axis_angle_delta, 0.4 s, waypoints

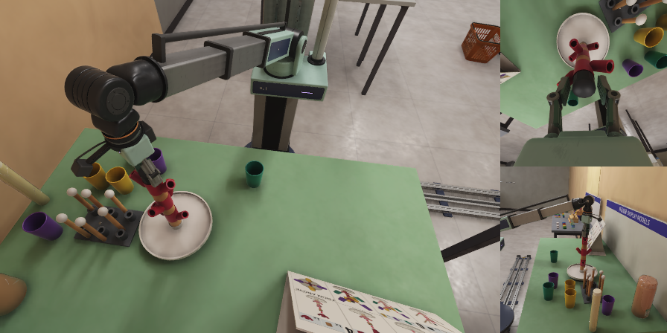R 833 -282 333, -2 0 -100, -55 -84 1, 48. Base. Camera 1118 -15 815, -57 -6 -82, -13 99 2

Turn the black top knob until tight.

position: 0.0 0.0 0.1; rotation: -0.01 0.00 -1.00 6.0; gripper: 3.4
base: 0.0 0.0 0.0
